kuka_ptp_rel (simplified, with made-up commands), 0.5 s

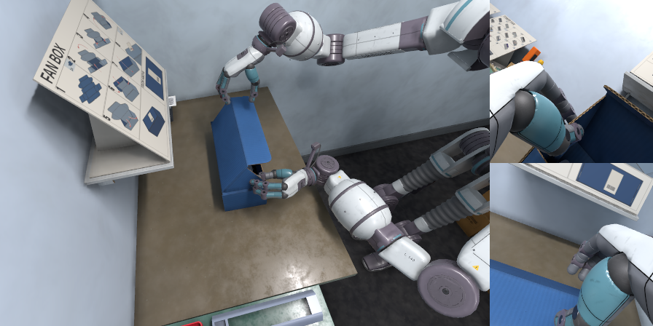R joints 72 42 -30 108 43 -91 43, 778 -246 295, 3 13 -99, 100 -8 2, 62, tips 21 17 153, 30 99 155, 6 99 154. L joints 61 25 -74 102 -54 -88 163, 761 7 154, 95 -30 -9, -31 -90 -31, 0, tips 27 -50 151, 27 -70 155, 6 -65 152. Torso joints 475. Base. Camera 840 462 846, -6 -61 -79, -99 13 -3

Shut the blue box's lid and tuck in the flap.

R: PTP_REL {A1 5.06, A2 -5.47, A3 -6.46, A4 -8.56, A5 3.25, A6 -5.85, A7 -8.93}
R: GRIP(63.6)
R: SET_index({index_x 0.0, index_y 0.9, index_z 0.0})
R: SET_middle({middle_x 0.0, middle_y 1.0, middle_z 0.0})
L: PTP_REL {A1 0.02, A2 -0.07, A3 -0.03, A4 0.02, A5 -0.05, A6 -0.07, A7 -0.11}
L: SET_middle({middle_x -0.6, middle_y -1.4, middle_z 1.0})
